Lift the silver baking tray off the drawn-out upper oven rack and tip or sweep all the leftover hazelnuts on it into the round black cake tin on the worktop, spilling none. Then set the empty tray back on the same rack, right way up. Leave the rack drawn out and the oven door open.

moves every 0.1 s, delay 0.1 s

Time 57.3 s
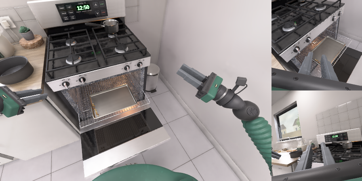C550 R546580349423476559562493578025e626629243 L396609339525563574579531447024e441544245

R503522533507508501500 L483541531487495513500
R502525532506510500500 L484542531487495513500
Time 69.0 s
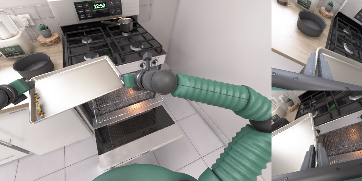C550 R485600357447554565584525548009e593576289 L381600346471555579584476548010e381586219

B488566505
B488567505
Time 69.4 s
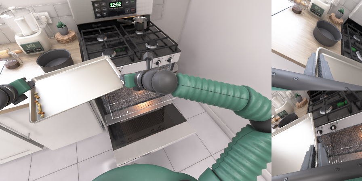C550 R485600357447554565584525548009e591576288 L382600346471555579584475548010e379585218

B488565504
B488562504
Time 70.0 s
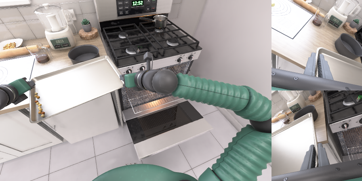C550 R486600357447554565584525548009e596577289 L383601346471555579584475548010e384585220

B494535502
L505496500500500501500 B495527502
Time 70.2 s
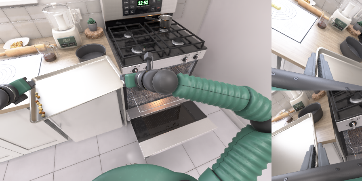C550 R486600357447554565584525548009e597577289 L383601346471555579584475548010e384585220

B496519502
B498512501
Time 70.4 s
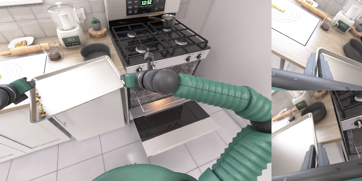C550 R486600357447555565584525548009e597577289 L383601346471555579584475548010e385585220

B501505500
B507505500
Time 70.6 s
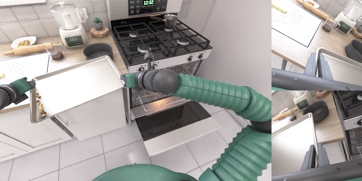C550 R487600357447555565584525548009e597577289 L383601346471555579584475548010e385585220

B516510501
B526517501
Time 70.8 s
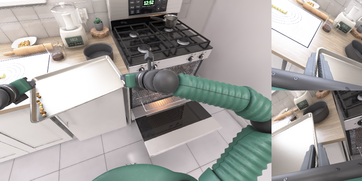C549 R486600357447554565584525548009e596577290 L383600346471554579584475548010e383585221

B534524501
B541529501
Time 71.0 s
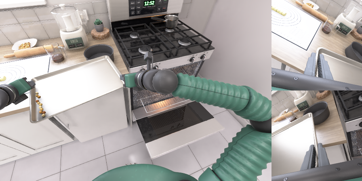C549 R485599357447554565584525548009e593577290 L382599346471554579584476548010e381585221

B547533501
B551534502
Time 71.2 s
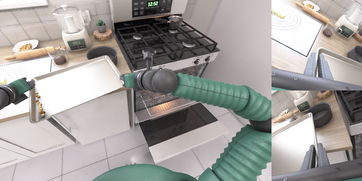C550 R485600357447554565584525548009e594577290 L382600346471555579584476548010e382585220

B552535502
B552535501
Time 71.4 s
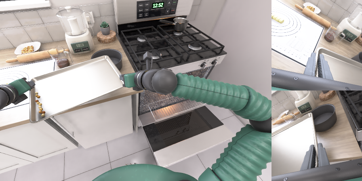C550 R485600357447554565584525548009e595576290 L382600346471555579584475548010e383585220

B550534501
B546531502
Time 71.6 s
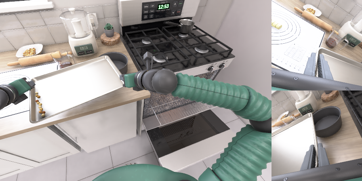C550 R485600357447555565584525548009e593576292 L382601346471555579584475548010e381585222

B540527502
B532522501
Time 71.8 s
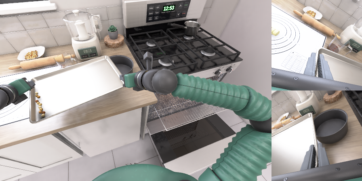C550 R485600357447555565584525548009e596576289 L382601346471555579584475548010e384585219

B523516500
B514509500
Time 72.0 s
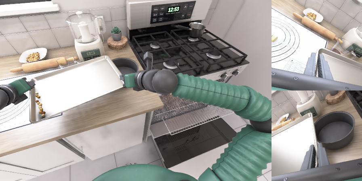C550 R486600356447555565584525548009e597576288 L383601345471555579584475548010e384585219

hold
hold
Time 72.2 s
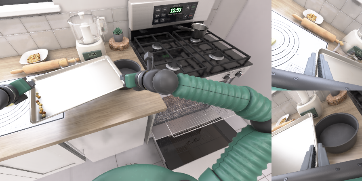C550 R486600356447555565584525548009e597577288 L383601345471555579584475548010e385585219

hold
hold
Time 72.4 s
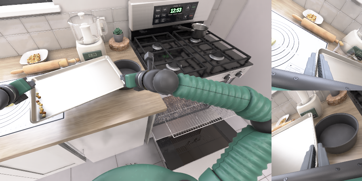C550 R486600356447554565584525548009e597577289 L383600346471555579584475548010e384585219

hold
hold
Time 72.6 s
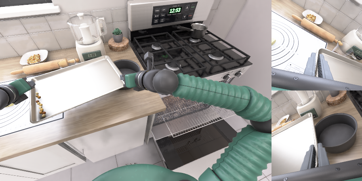C550 R486600357447554565584525548009e595577289 L382600346471555579584476548010e383585220

hold
hold
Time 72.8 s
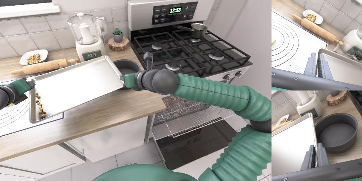C550 R485600357447555565584525548009e595576289 L382600346471555579584475548010e383585219

hold
R503501501500500501500 L504492500499500502500
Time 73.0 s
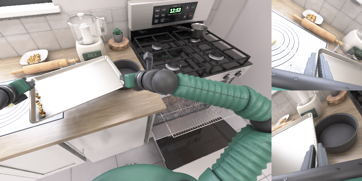C550 R485600357447554565584525548009e595576289 L382600346471555579584475548010e383585220

R504502502499500502500 L505487501498500504500
R505504503497500504500 L507480501496499506500
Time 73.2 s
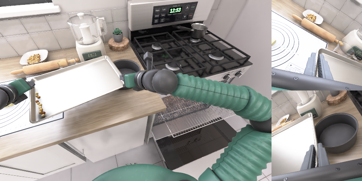C550 R485600357447554565584526548009e596577289 L382600346471555578584476548010e383585220

R505505504495499506500 L507475502495499508500
R505506504493499508500 L509470503494499510500
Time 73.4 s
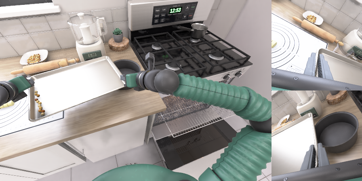C550 R486601357445554563583529547009e597579290 L383597346469556577585481549010e385581222

R504507503492500509500 L510466504493500511500
R504508501492500510500 L511464506492500512500
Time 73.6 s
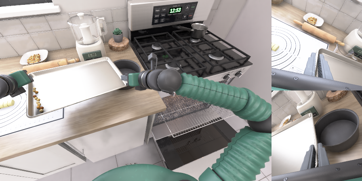C550 R487603358441554560581537546009e599583291 L384592347465558573586488550010e388576225

R503508501491500510500 L512464507492500512500
R503508501491500510500 L514465509492500512500
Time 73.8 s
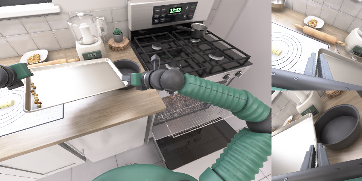C550 R487604359437552557577546544009e601587292 L386585348460560570586498551010e392570230

R503509501491500509500 L515466510493500512500
R503509501491500509500 L517467511493500512500
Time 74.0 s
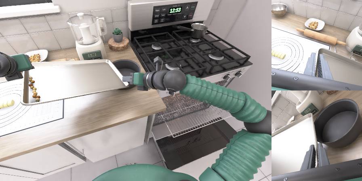C550 R487606359433551554573555540009e603592292 L388579350456561565586509550010e397565235

R502508500491500509500 L518467512493500512500
R503506500491500510500 L520465514493500512500
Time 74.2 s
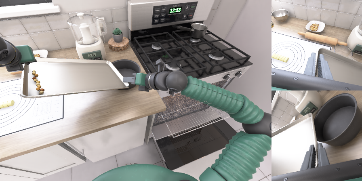C550 R488609359429549551569563537009e605596293 L391573352451562561585518550010e403560241

R502503500491499510500 L521464515493500512500
R502501500491499510500 L523462516493500512500
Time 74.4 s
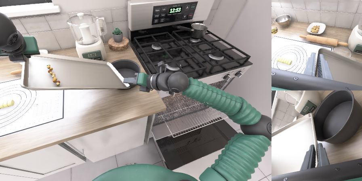C550 R488610360425546548564570532009e606601293 L394567355446562557583528548010e410556248

R502499500492499509500 L524462517493501512500
R502498500492499509500 L523465516494501511500
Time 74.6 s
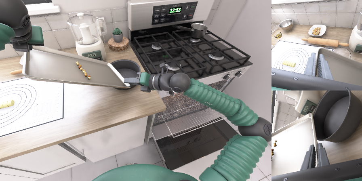C550 R488611360422543545558577527009e607605293 L398560359441561553581537546010e418554256

R501498500493499508500 L521470514495500510500
R501498500495500505500 L516477511496500508500
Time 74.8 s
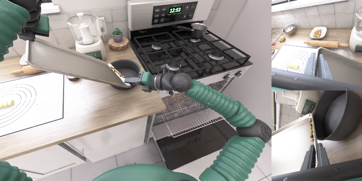C550 R489611360419540542552582523009e608609294 L403553362437560550578545543010e426554264

R500498499497500503500 L511485507498501506500
L505491502
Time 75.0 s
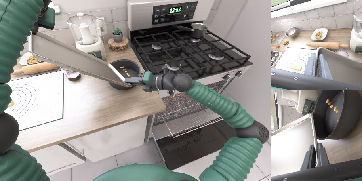C550 R489611360417538540548586519009e608612293 L406549365434558548575551542009e433555272

L501495499500500502500
L500497499
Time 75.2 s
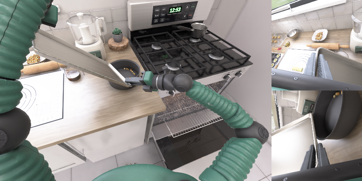C550 R489611360416537540547587518009e608612293 L407547365433558547575553541009e435556274

hold
hold
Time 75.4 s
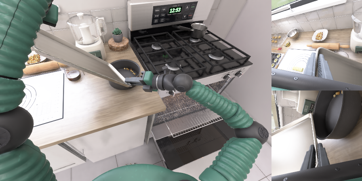C550 R489611360416537540547587518009e608612294 L407547366433558547574553541009e436556275

R500498499502499497500 L497502495503500499500
R501497499504499495500 L492509491505501497500
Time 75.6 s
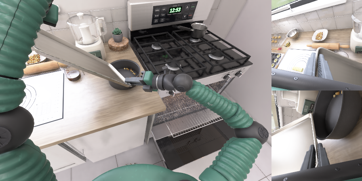C550 R489611360416537540547587518009e608612293 L407547366433558547574553541009e436556275

R501495499507500492500 L485517487507501494500
R501493499509500489500 L480524483508501491500
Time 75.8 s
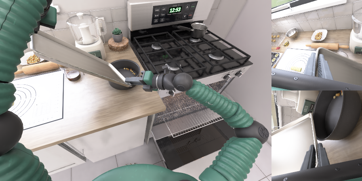C550 R489611361417538540549585520009e608611293 L406549364435558549576549542009e431555269

R500492499511500487500 L478531480509500489500e461499455
R500492499512500486500 L477536479509499488500
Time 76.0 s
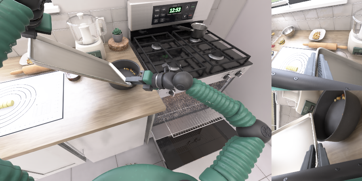C550 R490610361420542543555580525010e607607293 L402554362440559554580541545009e423553260

R499491498512501486500 L478538480509500487500
R498489497513501486500 L479538480509500487500
